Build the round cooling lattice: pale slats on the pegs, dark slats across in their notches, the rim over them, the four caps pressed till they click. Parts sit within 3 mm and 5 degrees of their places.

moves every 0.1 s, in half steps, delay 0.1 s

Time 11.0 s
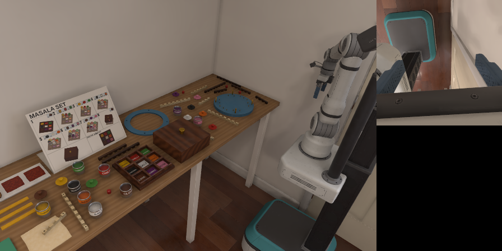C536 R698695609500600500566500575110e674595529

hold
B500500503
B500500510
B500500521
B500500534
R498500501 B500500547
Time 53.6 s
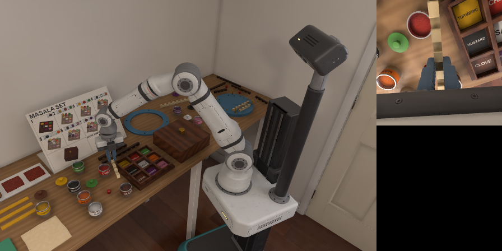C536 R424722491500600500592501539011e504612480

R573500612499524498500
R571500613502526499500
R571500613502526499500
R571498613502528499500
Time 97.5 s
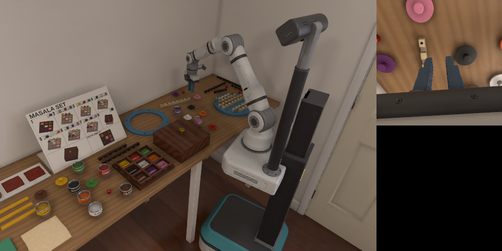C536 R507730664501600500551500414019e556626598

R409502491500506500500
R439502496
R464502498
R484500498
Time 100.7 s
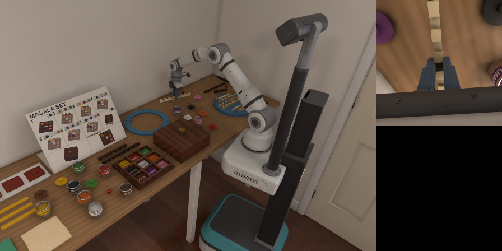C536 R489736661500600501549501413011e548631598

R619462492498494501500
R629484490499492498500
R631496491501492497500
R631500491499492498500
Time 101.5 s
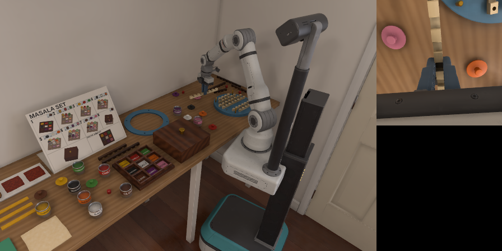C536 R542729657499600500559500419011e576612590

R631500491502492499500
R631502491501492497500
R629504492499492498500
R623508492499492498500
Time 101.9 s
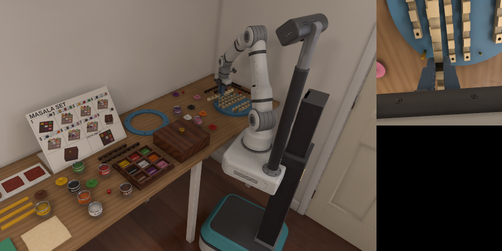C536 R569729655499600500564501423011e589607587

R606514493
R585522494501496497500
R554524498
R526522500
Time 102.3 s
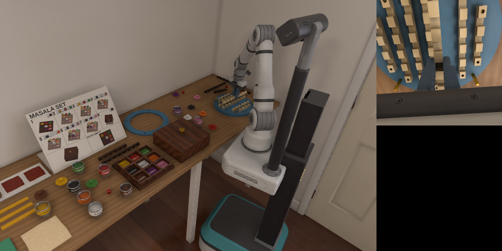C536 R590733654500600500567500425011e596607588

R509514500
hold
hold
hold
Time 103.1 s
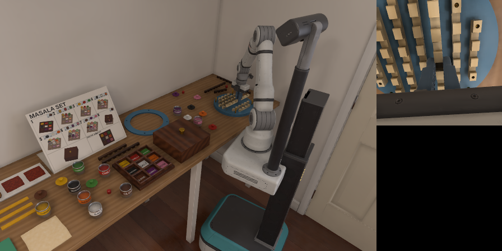C536 R592740654500600500567500426011e596610592

R500526500
R500522500
R501516502
R500514500
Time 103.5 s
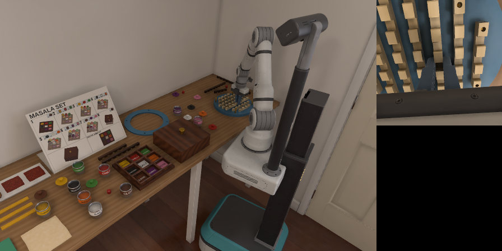C536 R592745654500600500567500426011e596612596

R500508500
hold
hold
R500502500498500501510
R500502500498500501508
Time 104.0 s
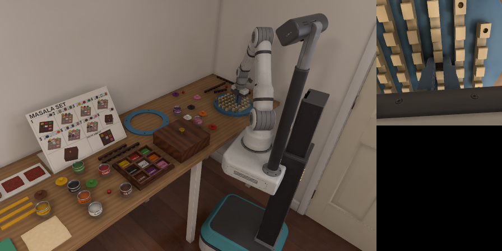C536 R592745654500600500567500425011e596612596

hold
hold
hold
hold
hold
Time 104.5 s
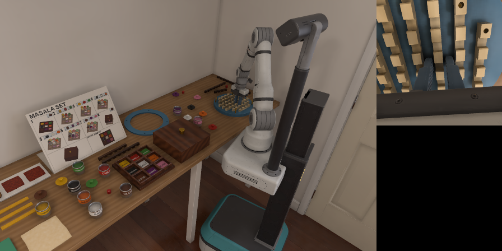C536 R592746654500600499567500425019e596612597

hold
R500488500
R503470501
R511446506502494499500
R525430513500486500500
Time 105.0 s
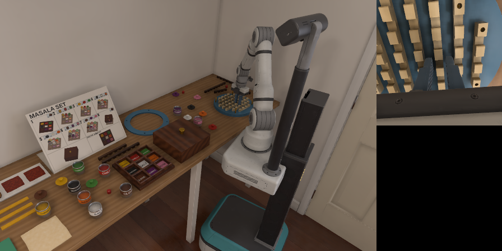C536 R593740655500600500568500426019e596610593

R551438526500464500500
R574458540500444500500
R582480543500432500500
R577492541500430500500
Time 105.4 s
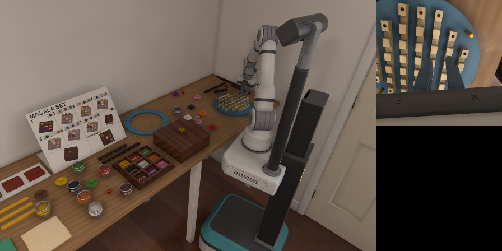C536 R606730662499600500589500454019e602609591

R571498537502430499500
R569500538502430499500
R569502538501430497500
R569504538501430497500
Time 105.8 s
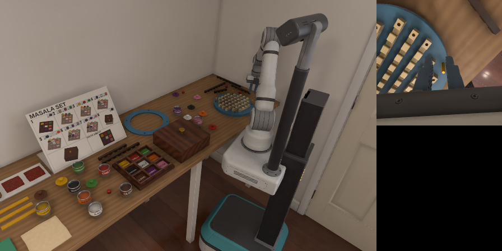C536 R621730669500600500600500503019e609613596

R572510541500430500500
R574518540500432500500
R566530537502444499500
R551536528502458499500
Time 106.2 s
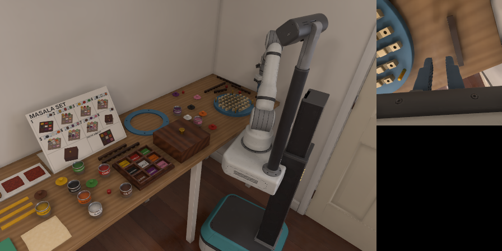C536 R636734677499600500588501548019e616619604

R531532515502476499500
R514526507
R503514503499498498500
hold
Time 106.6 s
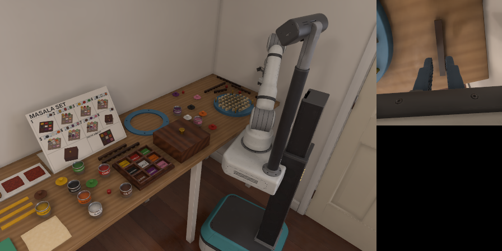C536 R640739679500600500582500557019e619623608

R500500500500500500500
hold
hold
R500510500
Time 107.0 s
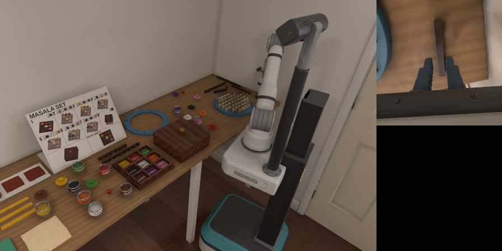C536 R640739679500600500582501557019e619623608

R500522500
R502536499
R503540501
R503534501
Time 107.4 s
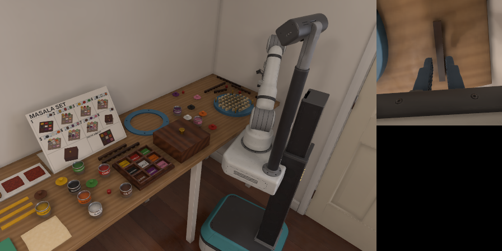C536 R640746679500600500582501557019e620626610

R502522499
R500510500
hold
hold
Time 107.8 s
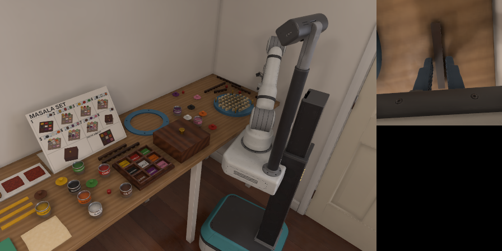C536 R640749679500600500582501557019e620628612

R500498500500500500481
hold
hold
hold
hold
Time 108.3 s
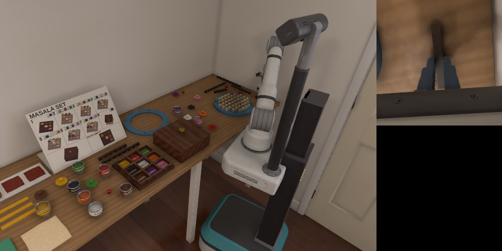C536 R640749679500600500582501557011e620628612

hold
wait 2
R500484500
R500464500
R497430499
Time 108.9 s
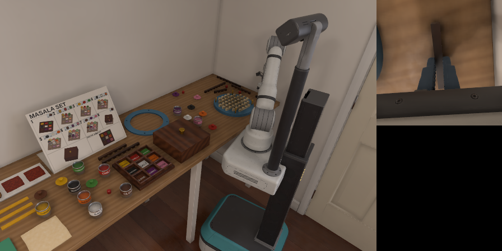C536 R640745679500600500582500557011e620626610

R488406497
R448410492500496500500
R406436484500492500500
R378468481500488500500
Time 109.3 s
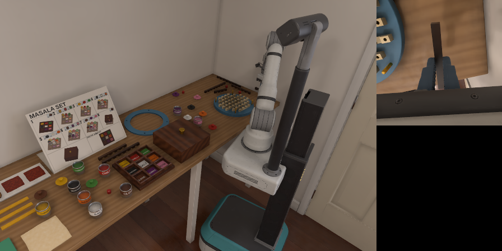C536 R630729678500600500580500560011e613617602

R376492480500486500500
R392512482498488501500
R413522485498492501500
R446526491
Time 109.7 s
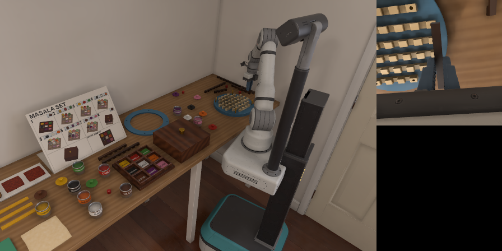C536 R608729674501600500575500566011e603614599

R474524496501498502500
R491516500
hold
R500500500
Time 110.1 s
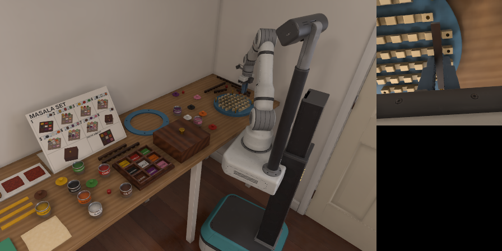C536 R604733674500600500575500567011e601615600

hold
R502502499
R503510501
R503520501
R504528500
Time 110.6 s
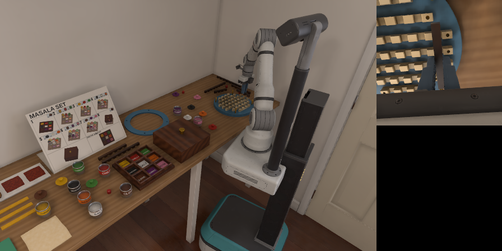C536 R604734674500600500575500567011e602616602

R504530500
R503524501
R499520498
R497516499
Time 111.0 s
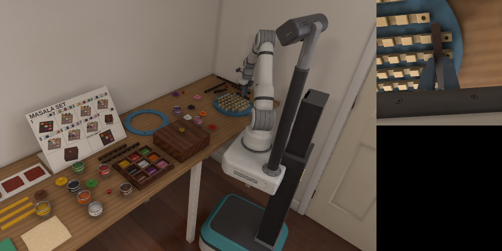C536 R605740674500600500575500567011e602618604

R497514499
hold
hold
hold
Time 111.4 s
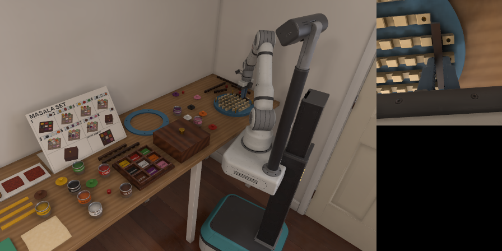C536 R605742674500600500575500567011e602619605

R500500500500500500510
R500500500500500500508
hold
hold
hold
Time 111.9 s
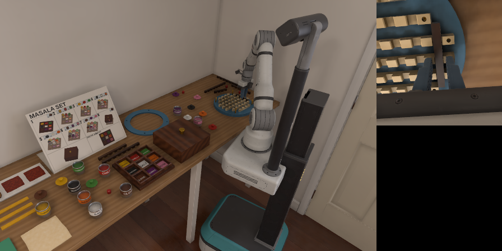C536 R605742674500600500575500567019e602619605

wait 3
R500486500
R502470506
R508450525
R514442553500498500500
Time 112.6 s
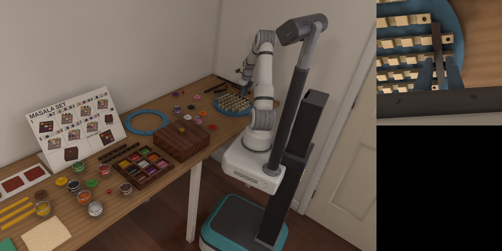C536 R605738674500600500575500567019e602617603

R522454586500494500500
R528474610500494500500
R532496619500494500500
R531512613500494500500
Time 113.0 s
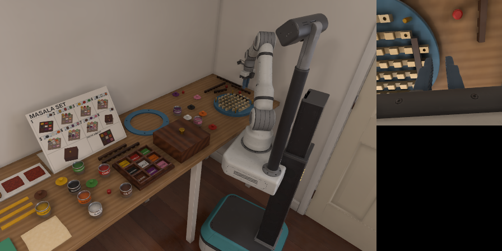C536 R610730693500600500572500569019e605627614

R525530592502494499500
R516542567502496499500
R509540535
R504530514
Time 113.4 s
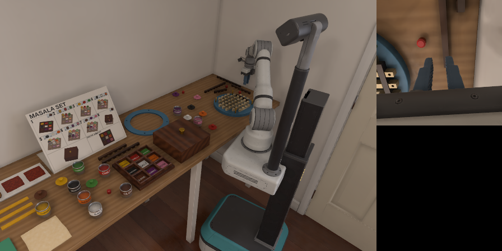C536 R614736710500600499570500572019e607641625

R502514504
R500504500
hold
hold
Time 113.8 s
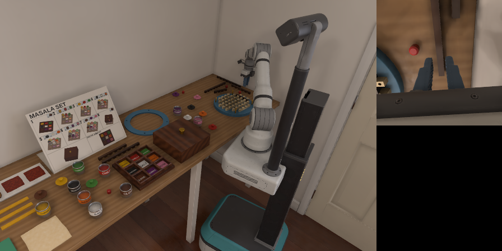C536 R615739711500600500570500572019e607642625

R500510500
R502524499
R502538499
R503542501
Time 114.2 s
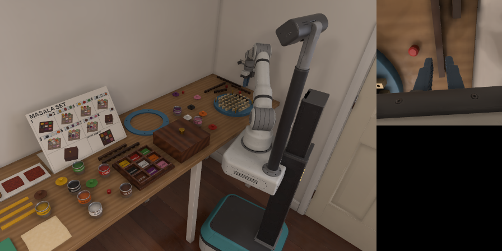C536 R615742711500600500570500572019e607644626

R500534500
R500522500
R500510500
hold
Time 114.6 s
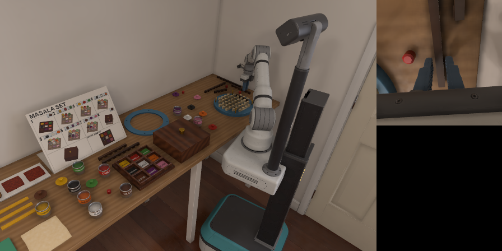C536 R615749711500600500570500572019e607647628

hold
R499500498500500500481
hold
R500500500
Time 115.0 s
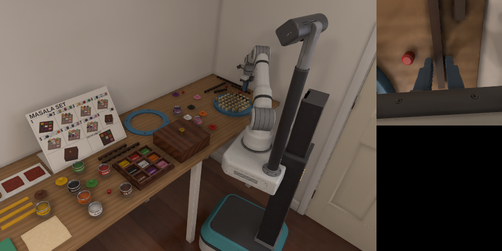C536 R615749711500600500570500572012e607646628

hold
hold
hold
R500484500
R500464500
